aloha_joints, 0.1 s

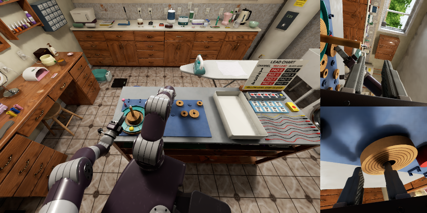R joints 85 60 48 29 58 42 -102, 235 -721 50, 59 -19 -79, 43 90 10, 37. L joints -51 47 53 52 -39 -67 -72, 342 -367 229, 6 -100 0, 1 0 100, 31. Torso joints 801. Base. Head -69 52. Camera -32 -75 850, 22 -57 -79, -93 -36 0
[-0.892, 0.815, 0.923, 0.910, -0.677, -1.174, -1.261, 0.33, 1.481, 1.049, 0.834, 0.508, 1.007, 0.734, -1.778, 0.40, 0.801, 0.000, 0.000, 0.000, -1.207, 0.908]

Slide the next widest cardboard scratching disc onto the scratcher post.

[-0.892, 0.816, 0.923, 0.910, -0.677, -1.173, -1.261, 0.33, 1.481, 1.047, 0.836, 0.509, 1.007, 0.733, -1.779, 0.35, 0.801, 0.000, 0.000, 0.000, -1.205, 0.908]
